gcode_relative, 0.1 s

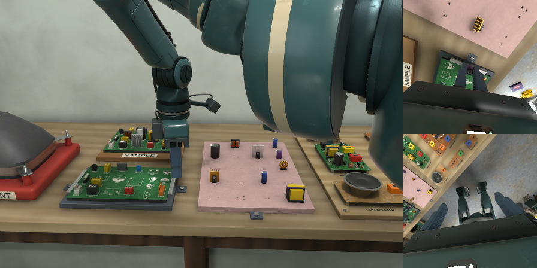R 351 -27 372, 0 0 -100, 0 -100 0, 110. L 229 526 37, 0 -1 -100, -74 -67 0, 15. Base. Camera -282 120 372, 78 52 -36, 55 -83 0

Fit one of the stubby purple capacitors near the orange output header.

T2 G91 G1 X-1.9 Y6.5 Z-2.0 A0.0 B0.0 C-2.5 S11.1
